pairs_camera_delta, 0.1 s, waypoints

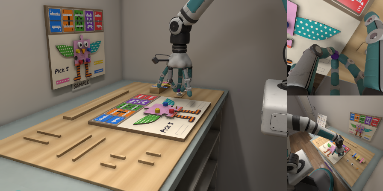R 144 -30 1103, 0 96 27, 80 -17 58, 14, tips 0 -15 147, 89 -29 146, 9 12 146, -9 12 147, -95 -31 143. Base. Camera 336, 0 -96 -27

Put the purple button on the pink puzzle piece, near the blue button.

position x=-13 y=+22 z=-79 rotation rx=-0.5 ry=-7.3 rz=-2.2 grip=-13 thumb thumb_x=+0 thumb_y=+7 thumb_z=-3 index index_x=+1 index_y=+0 index_z=-1 middle middle_x=-3 middle_y=-4 middle_z=-3 ring ring_x=+4 ring_y=-5 ring_z=-3 little little_x=+0 little_y=+0 little_z=+0 | base forward=+0 left=+0 turn_left=+0.0
